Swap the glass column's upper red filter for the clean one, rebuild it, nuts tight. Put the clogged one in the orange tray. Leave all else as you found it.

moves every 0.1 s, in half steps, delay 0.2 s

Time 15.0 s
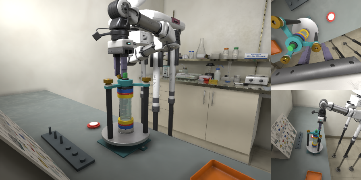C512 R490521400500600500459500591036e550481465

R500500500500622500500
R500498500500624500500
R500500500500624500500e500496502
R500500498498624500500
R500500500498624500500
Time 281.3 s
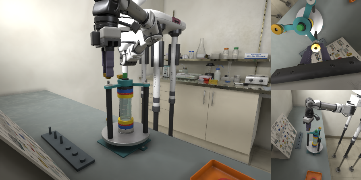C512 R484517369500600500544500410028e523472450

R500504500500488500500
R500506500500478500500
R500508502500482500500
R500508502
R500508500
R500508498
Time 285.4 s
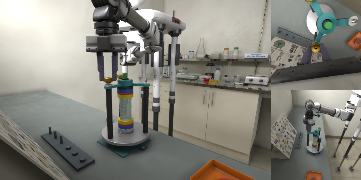C512 R484521369500600500600500490028e525483447

R500502500500498500510
R500502500500490500508
R500502500500448500500
R500502500500404500500
R500502500500380502500
R500500500502376502500
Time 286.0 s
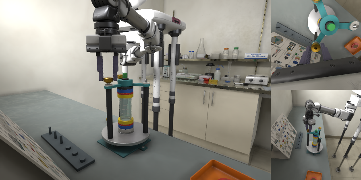C512 R484521369501600500597500524038e525483447

R500500500502376500500
R500500500502376500500
R500500500500376500500e502502500
R500498500500376500500
R500500500500376500500
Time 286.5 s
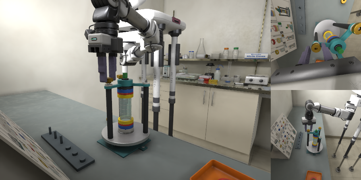C512 R484521369500600500521500598036e525482447

R500500500500376500500
R500500500500376502500
R500500500500376502500
R500500500502376500500
R500500500502376500500
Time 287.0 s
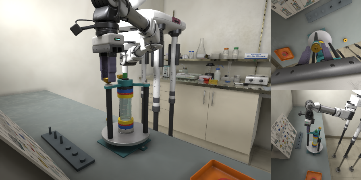C512 R484521369500600499422500563036e525481448

R498500500500376500500
R500500500500376500500
R500498502500376500500
R500500500500376500500
R500500500502376502500
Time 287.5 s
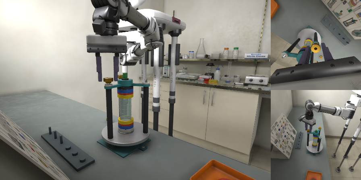C512 R484521369501600500415500448036e525478448

R500500500502376502500
R500500500500376500500
R500500500500376500500
R500500500502376500500
R500500500502384500483
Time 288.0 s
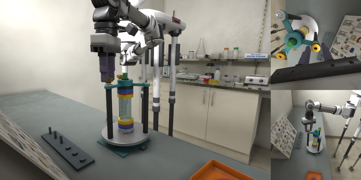C512 R484521369500600499497499400036e525475449

R498500500500426500500
R500500500500470500500
hold
R500500500500508500500
R500500500500550500492
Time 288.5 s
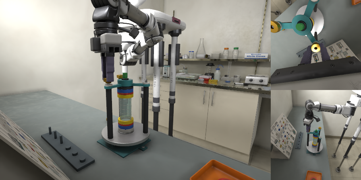C512 R484521369500600500551500414026e524474449

R500500500500596500500
R500500500500620500500
R500500500498624500500
R500500500498626500500
R502500498498626500500
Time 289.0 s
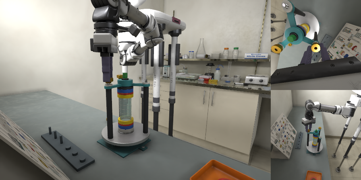C512 R484521369500600500475500403026e525476449

R500500498498624500500
R500500498498624500500
R500500498498626500500
R500500498498626502500
R500500498498626502500
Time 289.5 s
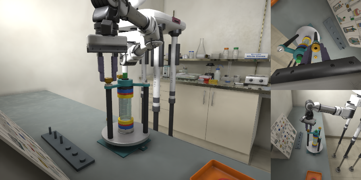C512 R484521370501600501402501480026e525479448

R500500498498624502500
R498500498498624502500
R498500498498626502500
R498500498498626502500
R498500498498626502500
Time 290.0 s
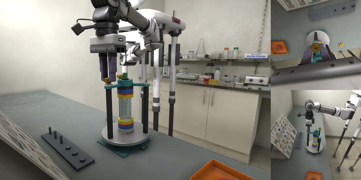C512 R485521370501600500439500579026e525481448

R498500498498624502500
R498500500498624502500
R498500500498626502500
R498500500500626502500
R498500500498626500500
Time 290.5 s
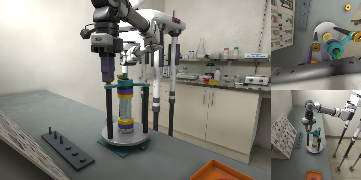C512 R485521369501600500545500589026e525482447

R498500500498626500500
R500500500500626500500
R500500502500616500500
R500500502500574502500
R500500502500530502500
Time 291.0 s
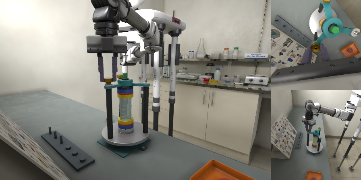C512 R484521369501600500600499500026e525483447

hold
hold
R500500500500500500500
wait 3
R500500502500498500510
R500500502500488500500
R500500502500448500500
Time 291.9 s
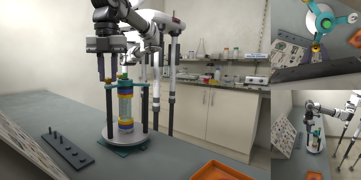C512 R484521369500600500599500487026e525484447

R500500502500404502500
R500500500500380502500
R502500500502376500500
R500500500502374500500
R500500500502374500500
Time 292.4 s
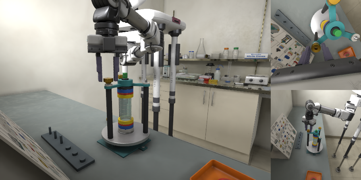C512 R484521369500600499585500552036e525483447

R500500500500376500500
R500500500500376500500
R500500500500376500500
R500500500500374502500
R500500500500374502500
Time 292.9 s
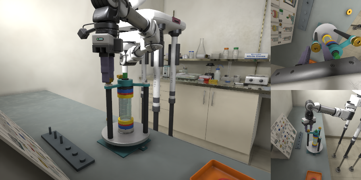C512 R484521369501600500490500600036e525481448

R500500500502376500500
R500500500502376500500
R498500500500376500500
R500500500500374500500
R500500500500374500500
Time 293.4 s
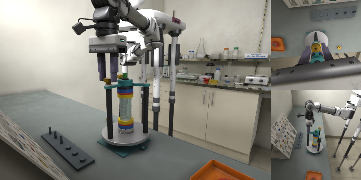C512 R484521369500600500406500535036e525479448

R500500500502376502500
R500500500502376500500
R500500500500376500500
R500500500500376500500e500494502
R500500500500376500500
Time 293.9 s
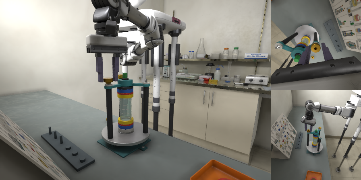C512 R484521369500600500428500431036e525476449

R500500500502374500500
R500500500502374500500
R500500500500384500483
R500500500500426500500
R500500500500470500500
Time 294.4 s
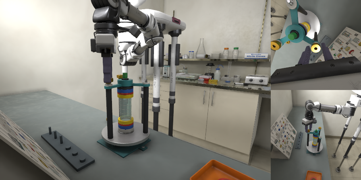C512 R484521369500600500530500405036e524473450

hold
hold
hold
hold
hold
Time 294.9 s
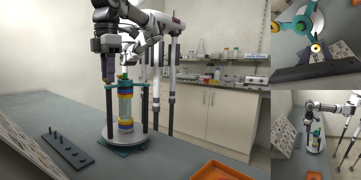C512 R484521369500600500551500414036e524473450

hold
hold
R500500500500508500500
R500500500500550500500
R500500500500596500500
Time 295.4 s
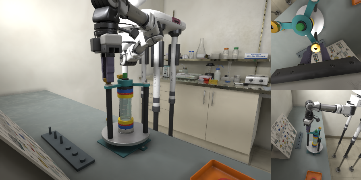C512 R484521369500600500549500413027e524473450

R500500500500620500500
R500500500498624500500
R500500500498624500500
R500500500498624500500
R500500498498624500500
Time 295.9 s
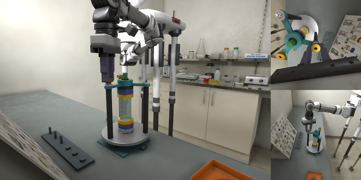C512 R484521369500600500454500411027e525476449

R500500498498626500500
R500500498498626500500
R500500498498626500500
R500500498498624500500
R500500498498624500500
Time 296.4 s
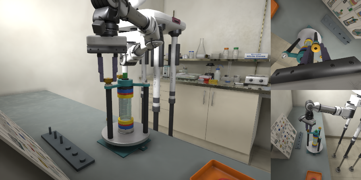C512 R484521370501600500400501502027e525478448

R500500498498626500500
R500500498498626500500
R498500498498624500500
R498500498498624500500
R498500498498626500500
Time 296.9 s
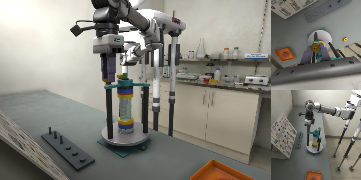C512 R485521369500600500458500591027e525481448

R498500500498626500500
R498500500498626500500
R500500500498626502500
R500500500498624502500
R500500500498624500500
